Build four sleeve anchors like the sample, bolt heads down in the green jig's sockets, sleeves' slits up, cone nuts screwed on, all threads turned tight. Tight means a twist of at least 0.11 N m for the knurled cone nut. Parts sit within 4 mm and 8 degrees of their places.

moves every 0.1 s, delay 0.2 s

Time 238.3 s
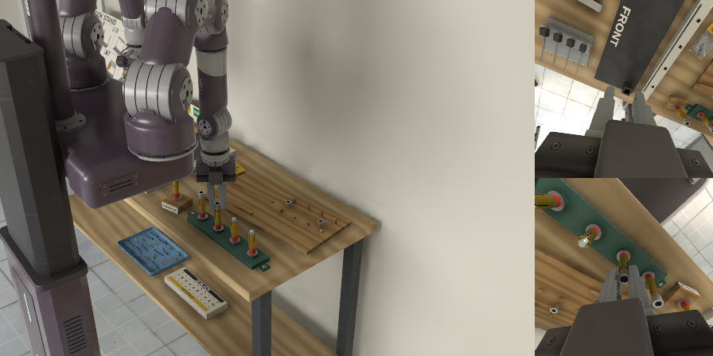C531 R471728596500600501400500496026e468602587 L414696685500600500583500444027e408575654

hold
R500500499500496500500
R500500499500478500500
R500499498500458500500
R500499498500448500500
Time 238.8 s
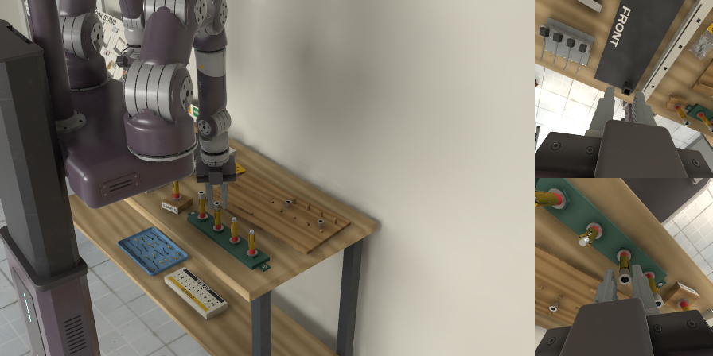C531 R471728596500600501403500476024e468602586 L414696685500600500583500444027e408575654

R500499499500446500500
R499500499500446500500
R499500499500446500500
R500499498500447500500
R500499498500447500500
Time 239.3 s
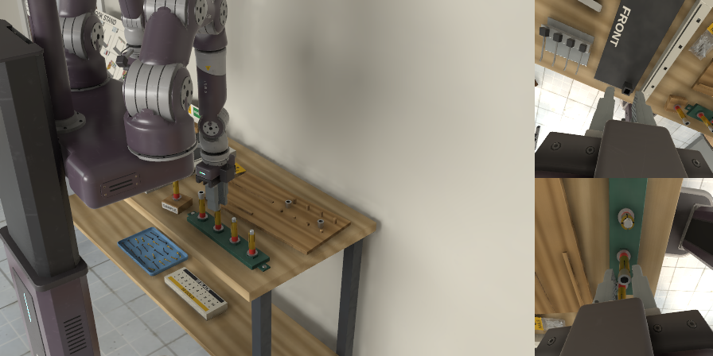C531 R471728596500600500458500409024e468602587 L414696685500600500583500444027e408575654

R500499499500447500500
R500500499500446500500
R500500499500446500500
R500500498500447500500
R500499498500447500500
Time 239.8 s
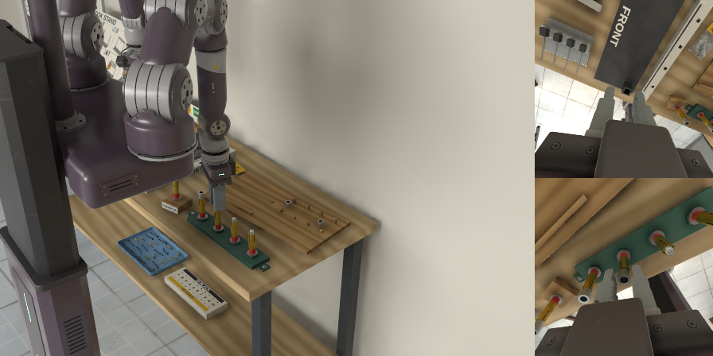C531 R471728596500600500552500414024e468602587 L414696685500600500583500444027e408575654

R500499498500447500500
R499499499500446500500
R499499498500446500500
R500500498500447500500
R500500498500447500500
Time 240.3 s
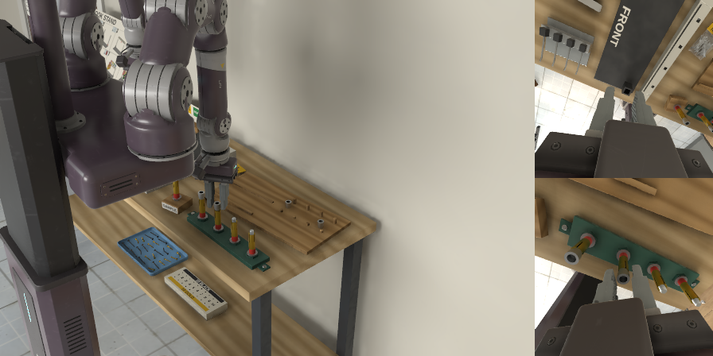C531 R471728596500600500600500496024e468602587 L414696685500600500583500444027e408575654

R500499499500446500500e501499506 Le500500499
R499499499500446500500
R500499499501447500500
R500500498501447500500
R500499499500447500500
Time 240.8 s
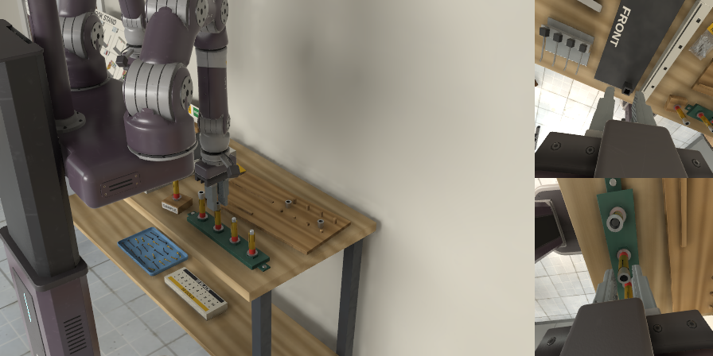C531 R471728596500600500559500580024e469602588 L414696685500600500583500444027e408575654

R500499500500446500500
R500499499500446500500
R500499499501447500500
R500499499501447500500
R500499499500450500500
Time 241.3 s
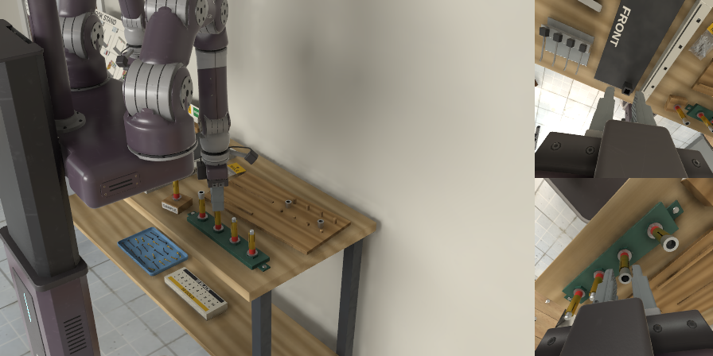C531 R471728596500600500466500594024e469602587 L414696685500600500583500444027e408575654

R500500498500468499500
hold
hold
hold
R500499499500500500476
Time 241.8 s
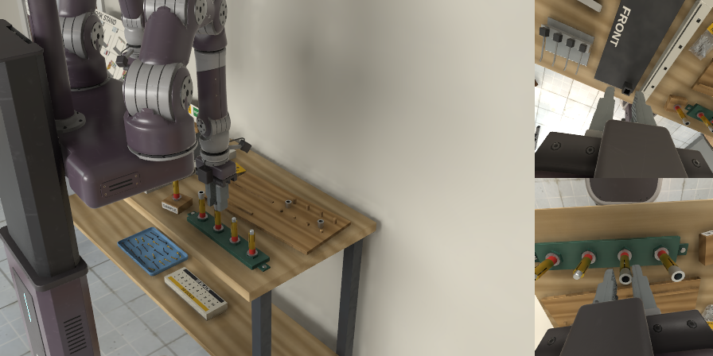C531 R471728596501600500426500568024e468602586 L414696685500600500583500444027e408575654

hold
hold
hold
R499499499500513500500
R499499499500534500500
R500499499501550500500
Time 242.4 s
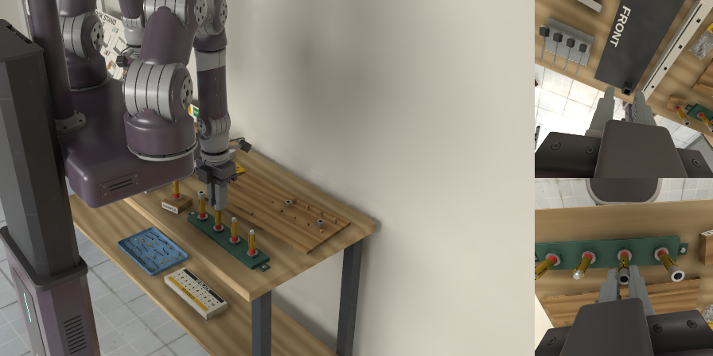C531 R471728596501600500431500572016e468602587 L414696685500600500583500444027e408575654

R500500499501555500500
R500499499500556500500
R500499499500555500500
R500499499500555500500
R500500499500555500500
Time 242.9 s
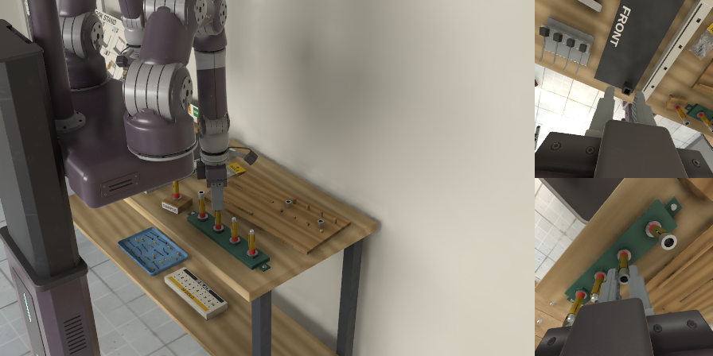C531 R471728596500600500510500599016e468602587 L414696685500600500583500444027e408575654

R500500499500556500500
R500499499501556500500
R500499499501555500500
R500499499500555500500
R500499499500555500500
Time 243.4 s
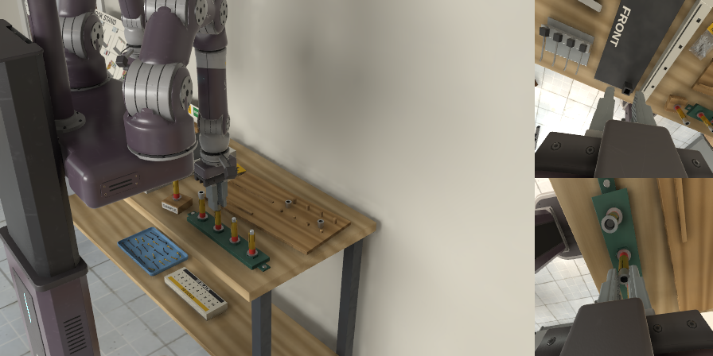C531 R471728596500600500594500535016e468602587 L414696685500600500583500444027e408575654

R500499499500555500500
R500499499500556500500e500500500
R500499499500556500500e500500500
R500499498501555499500e500500501
R501500498500555499500e499500501
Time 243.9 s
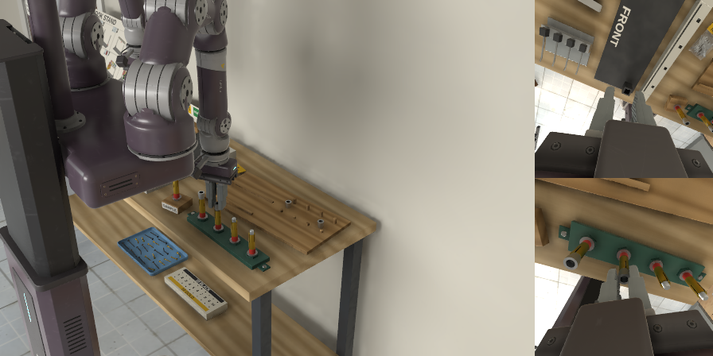C531 R471728596499600500585500447016e468602587 L414696685500600500583500444027e408576654

R500500498500548500500e500500501
R500499498500534500500e500500501
R500499498500523500500e499500501
R500499498500519500500e500500501
R500499498500519500500e499500501
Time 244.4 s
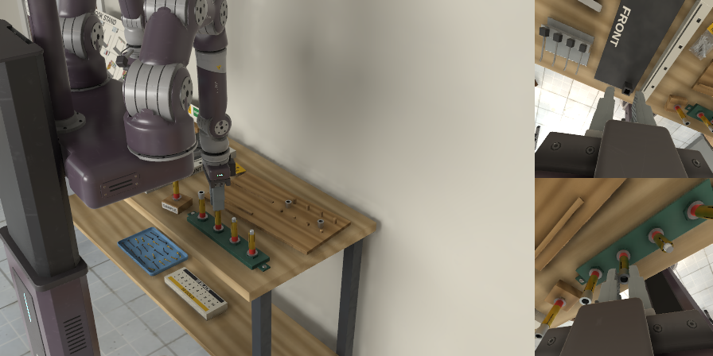C531 R471729596500600500516500401016e468602587 L414696685500600500583500444027e408575654

R500499499500519499500e499500501
R500499499500519499500e499500501
R500499499500519500500e500500501
R500500499500519500500e500500500
R500500499500519500500e500500500
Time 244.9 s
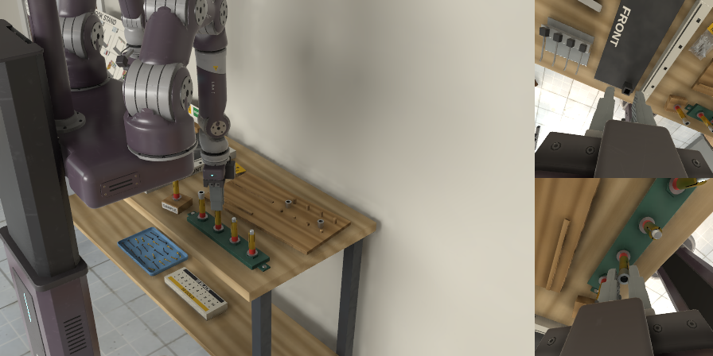C531 R471729596500600500481500402016e468602587 L414696685500600500583500444027e408575654

R500499498500519500500e499500499
R500499498500520500500e499500499
R500499498500517500500e499500500
R499499499500512500500e499500501
R499499499500508500500e499500500
